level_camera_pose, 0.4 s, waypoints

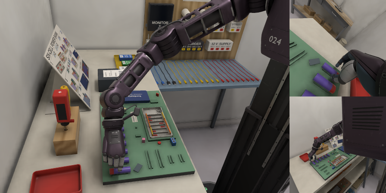R -44 547 445, 0 100 0, 18 0 -98, 14, tips 12 21 104, 13 58 105, 5 37 62, -8 34 56, -18 33 50. Base. Camera 603, 4 55 83, 100 -7 0
R489637361500600500518500402014t500500500i500500500m500500500r500500500l500500500 B500500500

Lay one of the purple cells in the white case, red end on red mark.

R490639360500600501520501402014t500499500m499500500
